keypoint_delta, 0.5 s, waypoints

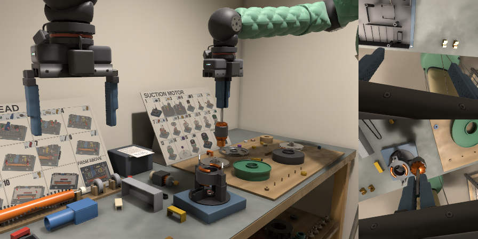R 120 113 847, 1 100 0, 78 -1 62, 7. L -164 98 488, 0 100 0, 79 0 62, 110. Base. Camera 1204, 0 18 98, 100 -1 0

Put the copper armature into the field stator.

R465501429505501505494501496 L500500500501500500501499500 B500500500
